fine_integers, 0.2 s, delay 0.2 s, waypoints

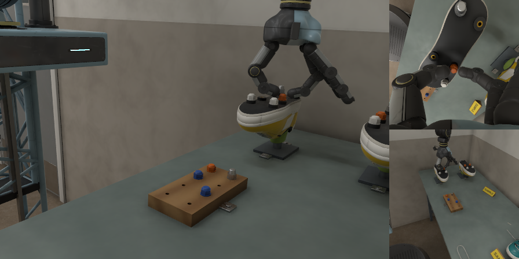R 595 344 953, 0 0 -100, 91 41 0, 15, tips 0 -20 158, 30 125 157, 0 18 160, -30 124 157. Camera 819 -349 1083, -52 80 -30, 83 55 6
59529,34429,95290,-17124,-26332,-86,1509,0,-2023,15782,3034,12457,15698,0,1817,16011,-3035,12420,15722

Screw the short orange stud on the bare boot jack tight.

59513,34434,95252,-18221,-25587,-81,301,0,-1523,15781,3034,12448,15708,0,1098,16015,-3034,12467,15666
